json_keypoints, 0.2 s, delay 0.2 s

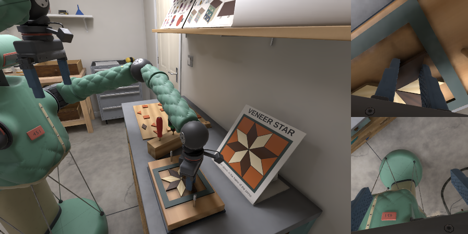R 429 -205 410, 0 0 -100, 0 -100 0, 110. L 832 -225 58, 0 0 -100, -41 -91 0, 28. Camera 783 -668 553, -2 89 -45, 100 2 0
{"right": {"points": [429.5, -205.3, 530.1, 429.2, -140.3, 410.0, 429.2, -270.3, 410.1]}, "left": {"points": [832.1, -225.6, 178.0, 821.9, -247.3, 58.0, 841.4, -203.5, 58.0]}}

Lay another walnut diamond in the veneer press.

{"right": {"points": [429.1, -205.5, 530.1, 428.9, -140.6, 410.0, 428.9, -270.6, 410.2]}, "left": {"points": [829.7, -225.7, 175.4, 825.0, -235.1, 55.4, 833.5, -215.9, 55.4]}}
